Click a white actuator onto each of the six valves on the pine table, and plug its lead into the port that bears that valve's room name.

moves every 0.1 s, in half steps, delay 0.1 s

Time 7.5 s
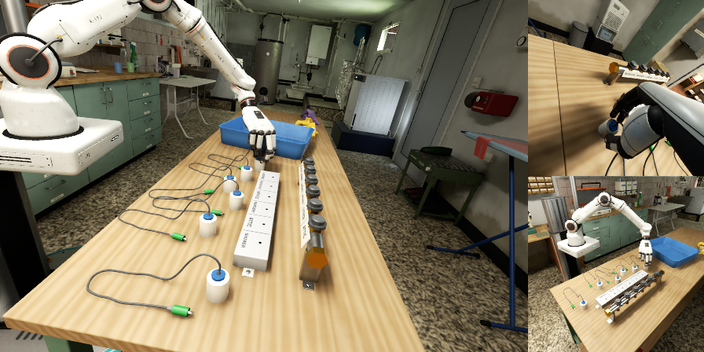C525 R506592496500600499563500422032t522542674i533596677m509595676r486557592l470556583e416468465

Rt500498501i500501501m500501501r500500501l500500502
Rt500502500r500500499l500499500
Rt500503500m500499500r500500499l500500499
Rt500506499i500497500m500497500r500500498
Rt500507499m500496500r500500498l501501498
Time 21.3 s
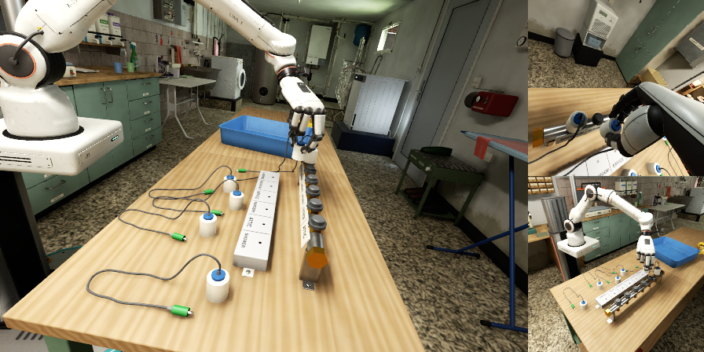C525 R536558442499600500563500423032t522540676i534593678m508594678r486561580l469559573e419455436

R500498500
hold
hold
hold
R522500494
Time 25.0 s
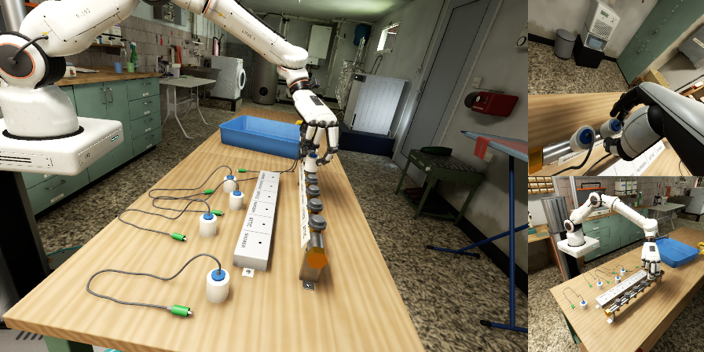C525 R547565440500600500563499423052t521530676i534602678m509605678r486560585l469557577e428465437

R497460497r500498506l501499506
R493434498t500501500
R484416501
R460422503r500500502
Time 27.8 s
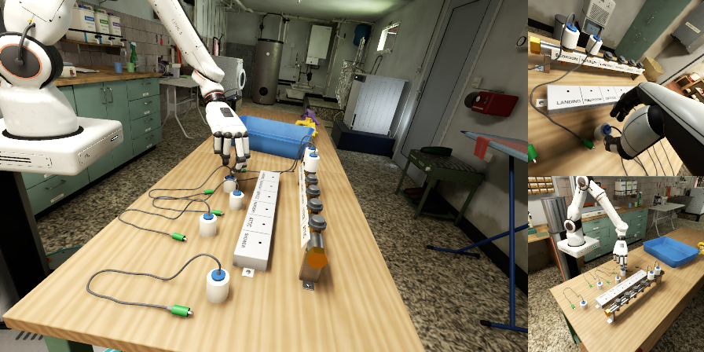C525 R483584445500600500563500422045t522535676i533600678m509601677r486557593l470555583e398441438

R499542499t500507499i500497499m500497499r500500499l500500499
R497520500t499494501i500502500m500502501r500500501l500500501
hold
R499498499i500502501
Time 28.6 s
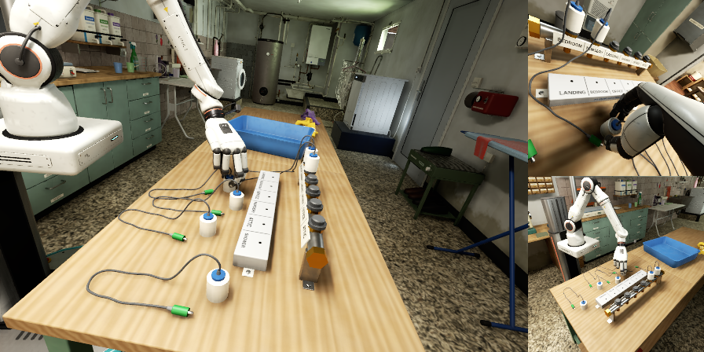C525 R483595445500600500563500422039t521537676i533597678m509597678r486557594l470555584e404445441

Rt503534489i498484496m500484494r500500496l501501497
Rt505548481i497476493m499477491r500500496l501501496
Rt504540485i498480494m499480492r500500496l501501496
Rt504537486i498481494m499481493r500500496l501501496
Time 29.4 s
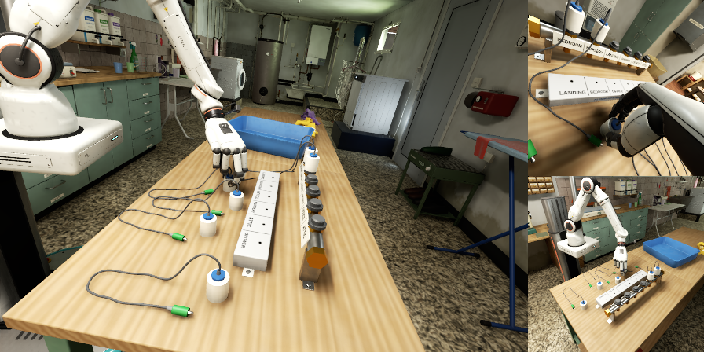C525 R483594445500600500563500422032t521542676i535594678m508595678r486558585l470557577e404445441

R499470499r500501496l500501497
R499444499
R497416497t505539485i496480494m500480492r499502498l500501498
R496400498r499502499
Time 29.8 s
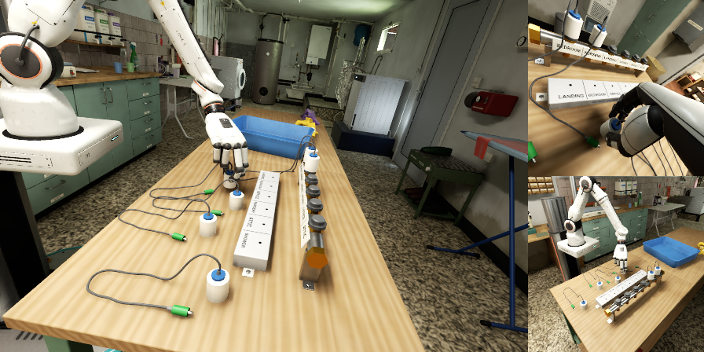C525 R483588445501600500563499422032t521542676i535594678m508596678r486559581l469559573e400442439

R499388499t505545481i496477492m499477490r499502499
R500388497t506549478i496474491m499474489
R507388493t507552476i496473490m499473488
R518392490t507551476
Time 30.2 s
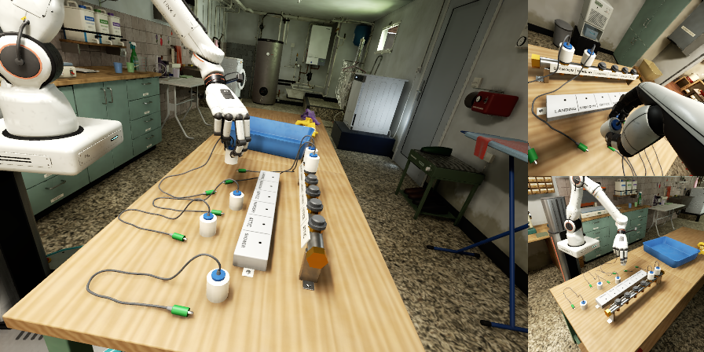C525 R483563445501600500563499422031t521542676i534594678m508595678r485561580l469559573e383434430

R538400482
R558412475
R577438466t506550478i496474491m500474489
R590464460
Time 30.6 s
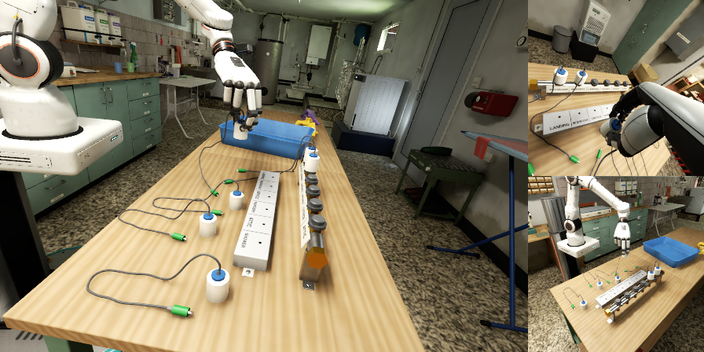C525 R493543441500600500563500423031t521542676i534594678m508596678r485561580l469559573e383433428

R599492457t506548478
R599514457t506547479i497475491m499475489
R594536459t506546480i497476492m499476490
R589550461
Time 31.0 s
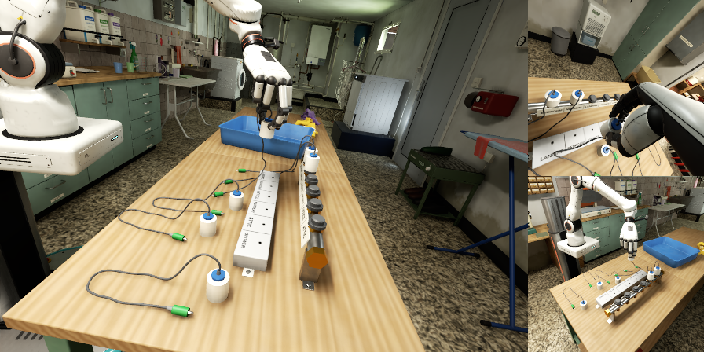C525 R514543432499600500563501423031t521542676i534594678m508595678r485561580l469559573e399440429

R580556466t505545481
R570554470
R554542476
R536530484t505544481i496477492m500477490
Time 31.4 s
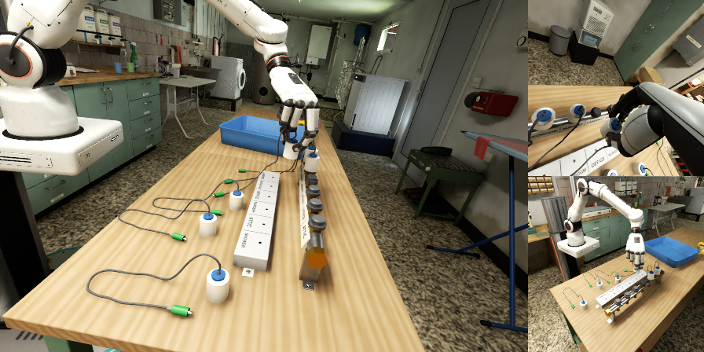C525 R529553426499600500563501423031t521542676i534594678m508595678r485561580l469559573e411448429

R517514492t505544482
hold
Rt505545481m500476490
hold
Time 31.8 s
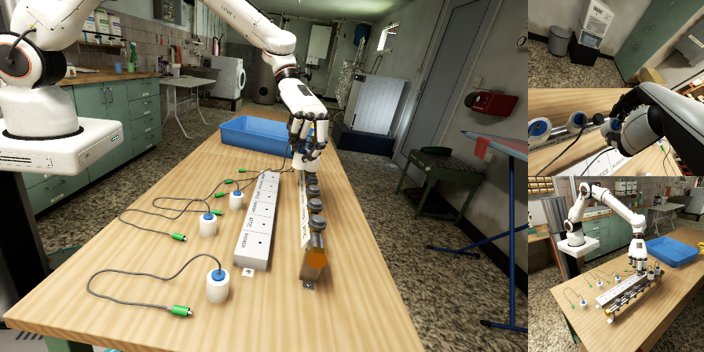C525 R535558424500600500563500422031t521542676i534594678m508596678r485561580l469559573e416451429

hold
hold
R521500497
R544504493
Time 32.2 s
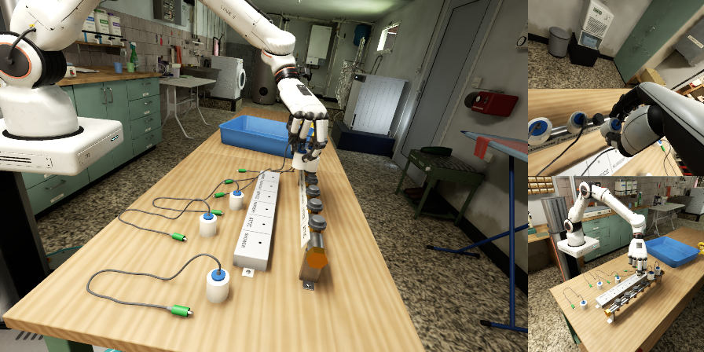C525 R536558424500600500563500423031t521542676i534594678m508596678r485561580l469559573e417452429

R550514490
R542520492
R523522496
R506524497
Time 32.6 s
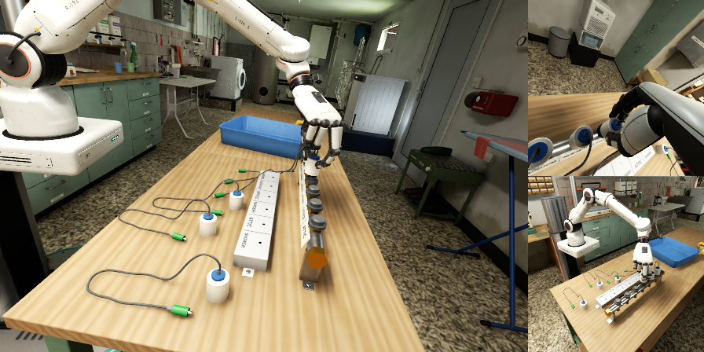C525 R546562423499600500563501422031t521542676i534594678m509596678r485561580l469559573e425460429

R499524499
R497524500
R496530498
R496538498t506547480i497476492
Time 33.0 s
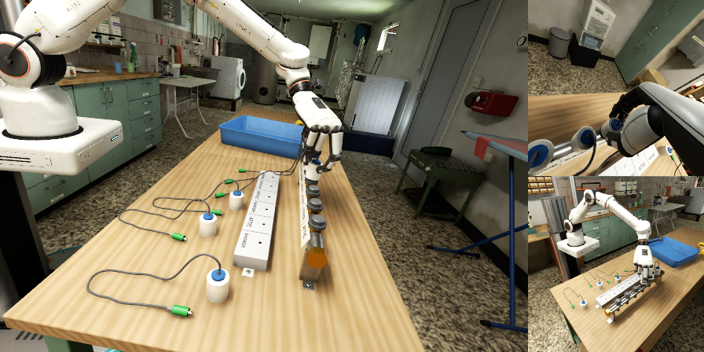C525 R546565422501600500563499423031t521542676i534594678m508595677r485561580l469559573e426461429

Rt507549478i497475491m499475490
Rt507551477i496474491m499474490
R497514500m499474489
R497500500t508551476
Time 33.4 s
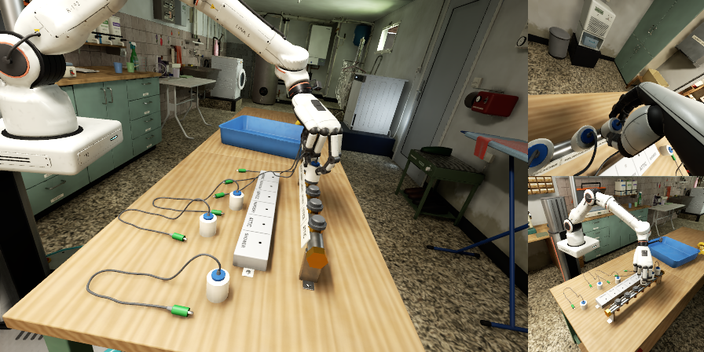C525 R546566422501600500563500423031t519542675i533593677m507595677r485561580l469559573e426461429

R497494500
R497490500
hold
hold
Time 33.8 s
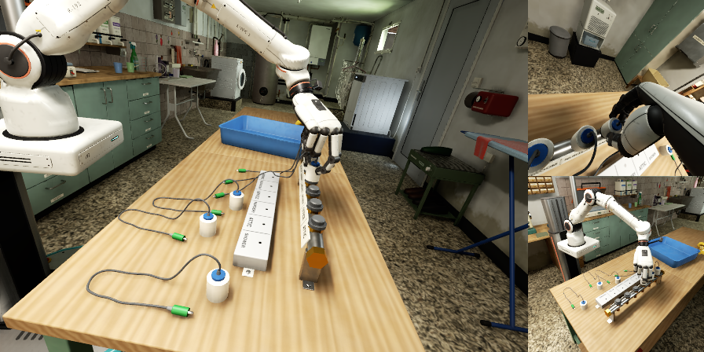C525 R546565422500600500563500423031t519542675i533594678m507595677r485561580l469559573e426461429

Rt508550477
Rt508549478i497475491m501475489
hold
R497490500t507548479i497476492m500475490
Rt504537486i497482494m499481493
R499494501t501513497i498494499m500493498
R497496500t500499500i499500500m501500500
Rt500499500i500501500m500501500
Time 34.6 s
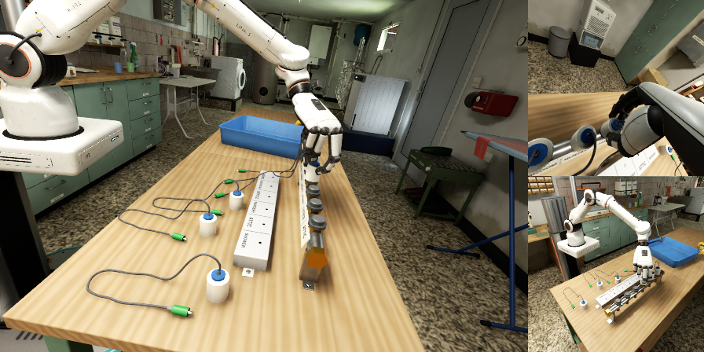C525 R546565422500600500563500423033t520541676i534594678m508596678r485561580l469559573e425460429

R497498500t500499499i500502499m500501499
Rt500499499i500502499m500502499
Rt500494500i500505500m500505500r500499502l500499502
Rt501490501i499509501m500509500r500498506l500500504
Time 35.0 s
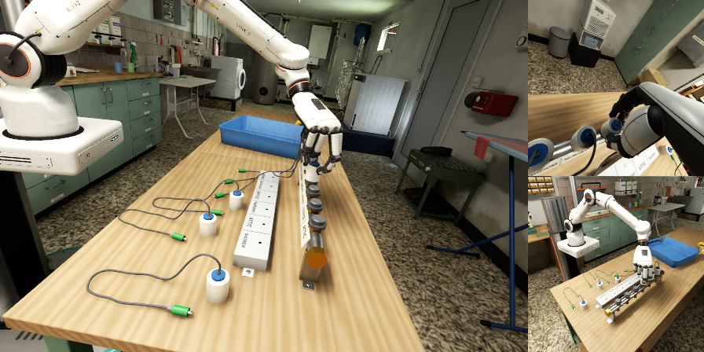C525 R546565422500600500563500423038t520539675i534597677m508599677r485561580l469559573e425460429

Ri499506500r500498505l501497507
Ri500501500m501502500r500498509l502496506
R497502500t500499500i500499500m501497500l501498506
Rm500496500r500499506l501499504
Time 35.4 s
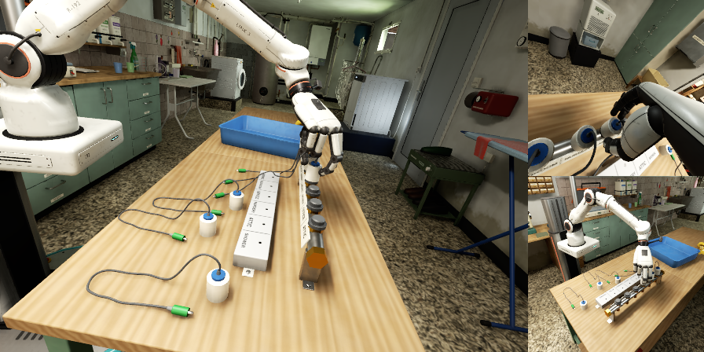C525 R545565423500600500563500423055t521530676i534604678m509607677r486558587l469556579e425461429

hold
Rr500500502l500500502
hold
R499484499
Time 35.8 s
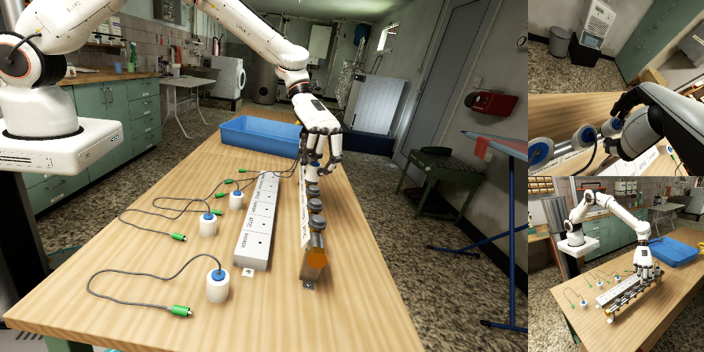C525 R545566423500600500563500423052t521530676i534603678m509603677r486557593l469555584e426461429

R499458499
R493432498500502500500l501500500
R482414498500504500500
R456422496500510500500
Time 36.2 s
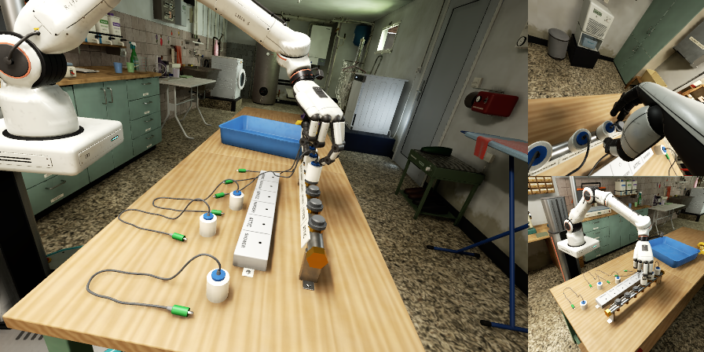C525 R544553422501600500562500422052t521530676i534603678m509603677r486557593l470556584e421456429

R421450495499520501500
R401488494500528503500
R397516496501530501500
R398538494500528503500
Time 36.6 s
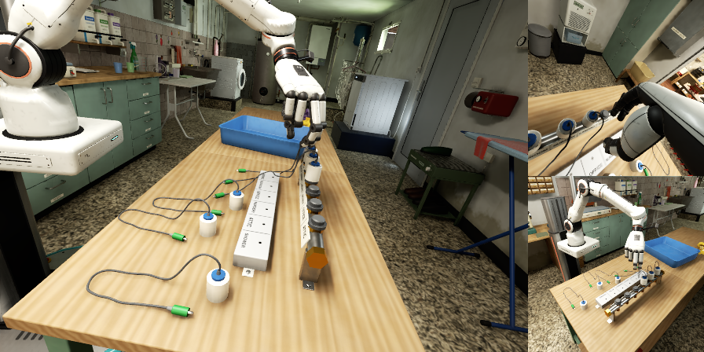C525 R525548422502600500547500412052t521530676i534603678m509603677r486557593l470556584e409446429

R404554495500526503500
R410566495500524503500
R415574495500524503500
R422574494500522503500
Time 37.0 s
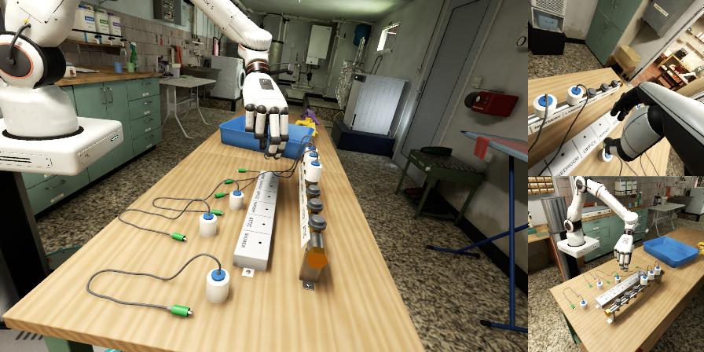C525 R508559421502600500532500405052t521530676i534603678m509603677r486557593l470556584e404443429

R428570494500520503500
R438558496500516503500
R452542497500512503500
R470524497501508501500
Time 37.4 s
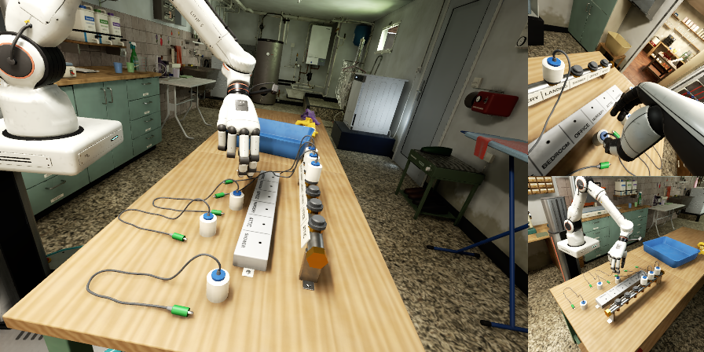C525 R494573420501600500519499402052t521530676i534603678m509603677r486557593l470556584e404443430

R487510498
hold
hold
hold
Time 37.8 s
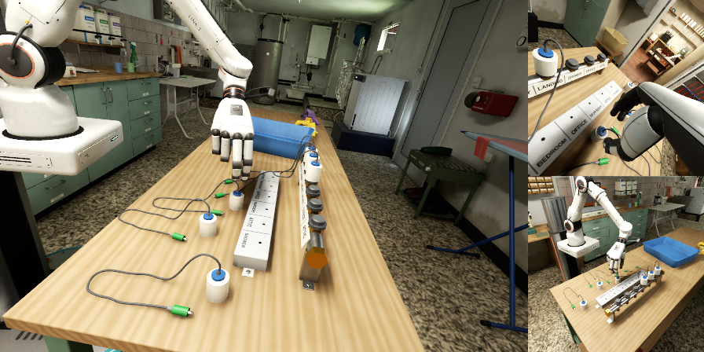C525 R492575420501600500516500401052t521530676i534603678m509603677r486557593l470556584e405443431

hold
R499524499t501501500i500499500
R501550499t501510499i499495499m500496499r500500498l500500498
R501568499t500503500i500497500m500497500r500500501l500500501
R501570499500500500500t501514498i499493499m500493499r500500499l500500499
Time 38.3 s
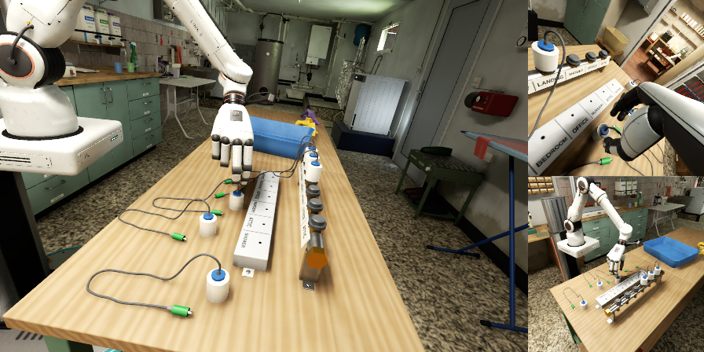C525 R492581420500600500516500401049t522532676i533602678m509602677r486557593l470556584e408446431

R500558500t500497501i501500501m500500501r500500501l500500501
R500542500t500507499i500497499m500497499r500500499l501500499
R497520500t499493501i501503500m500503501r500500501l501500501
hold
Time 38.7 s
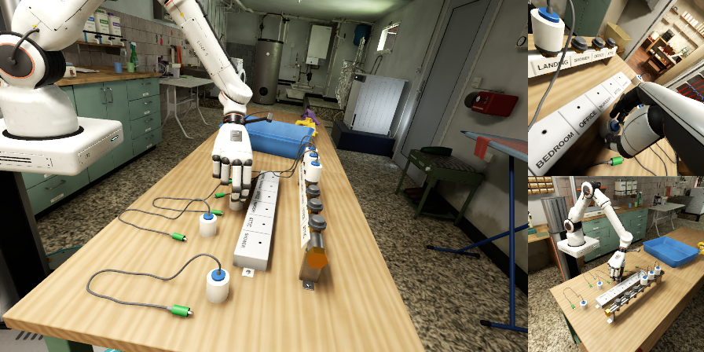C525 R492594420500600500516500401037t522539676i533597677m509598677r486557593l470555584e416452434

Rt500493501l500500501
Rt500501501i500499501m500498501
Rt500509500i500493500m500492500
Rt500511500i500489500m500489500
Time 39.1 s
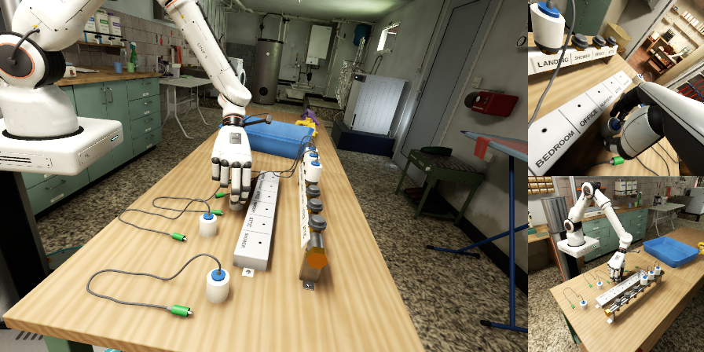C525 R492595420500600500516500401045t521533677i534600678m509600678r486557594l470555585e416452434

Rt500507499i499497500m500496499r500500499l500500499
Rt502528492i498488497m500486495r500501497l500501497
Rt505549480i497477492m499476489r500500496l501501496
Rt507556474i496472490m499471487r500500496l501501496
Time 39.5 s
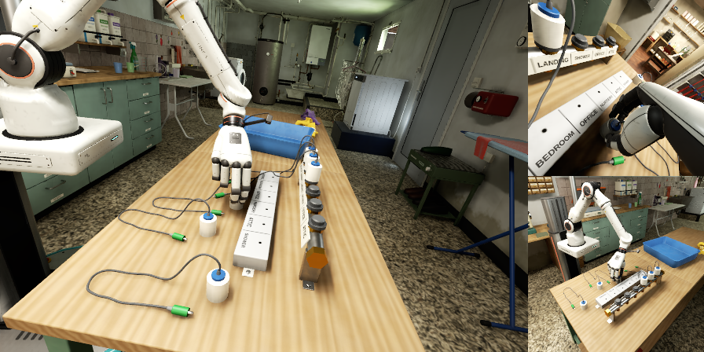C525 R492595420500600500516500401033t521540677i534594678m509595678r486557592l469556583e416452434

R499498499r500500496l501501496
Rt506553476m499472488r500500496l501501497
Rt506550478i496474491m499473488r500501496l501501497
Rt505547480i497475492m499475489r500501496l500501497
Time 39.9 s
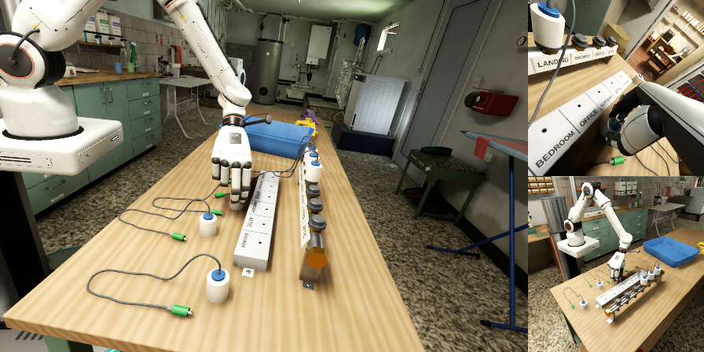C525 R492595420500600500516500401031t521542676i534594678m509595678r486557587l470557578e416452433

Rt505543483i497478493m499477491r500501496l500501497
Rt504541484i497479493m498478491r500501496l500501497
Rt504538486i497481494m499479492l500501497
R500496500t504537487m499480493r499502498
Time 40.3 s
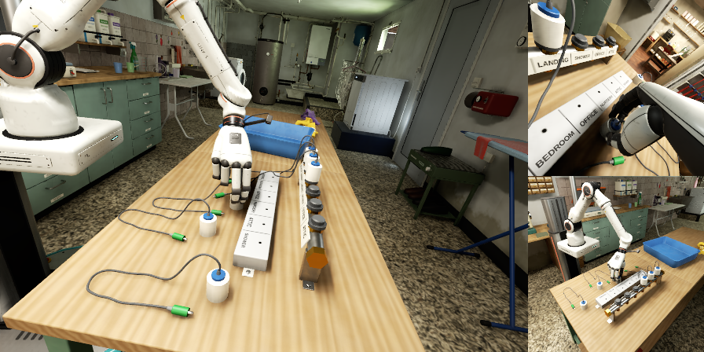C525 R492595420500600500516500401031t521541676i534594678m509595678r486558582l470559574e416452433

Rt504536488i497482495r499502498
Rt503535488m499481493
Rr500501499
Rt503535488i497483495r500501499
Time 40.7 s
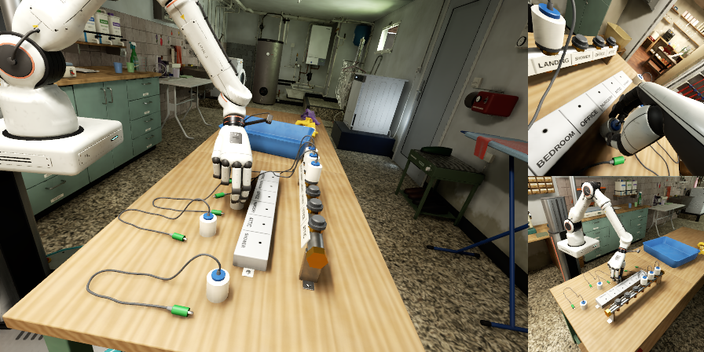C525 R492594420500600500516500401032t521541677i534594678m509594679r486560580l469559572e416452434

R499486499
R499462499t504537487i497482495m499481492
R499434499
R499414499
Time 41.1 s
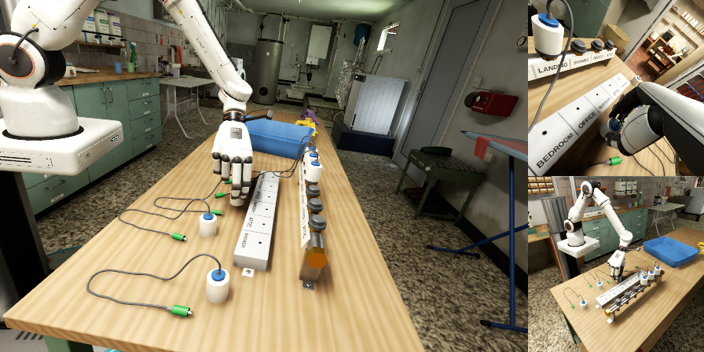C525 R493587420500600500516500401032t521541677i533594678m508594679r486561579l469559572e412448432

R497402500t503538486i498481494m500480492
R497396500
R500396497
R506396495500496500500
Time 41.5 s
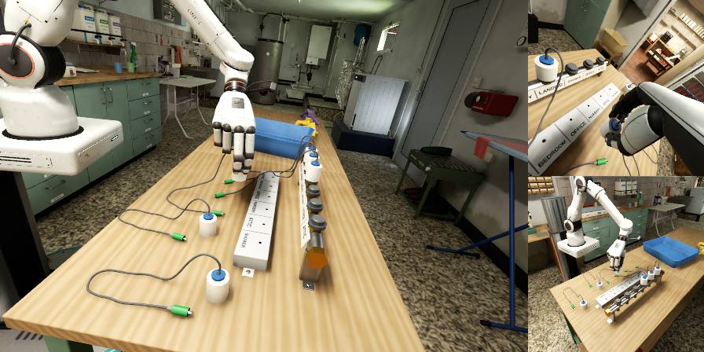C525 R492568420501600500516500401032t521541677i534594678m509594679r486561579l469559572e403442430

R515398492499492501500
R526402490499486501500
R542418484500478500500
R558438478500470500500
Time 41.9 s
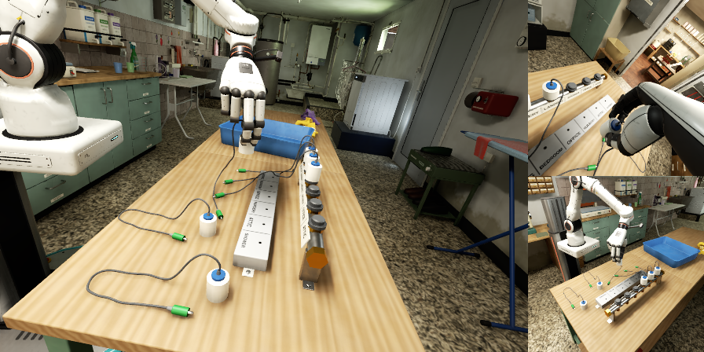C525 R497547418500600500524500403032t521541677i534594678m509594679r486561579l469559572e394437427

R570466473500466500500
R578490470500464500500
R582516469499468499500
R581542471500474497500
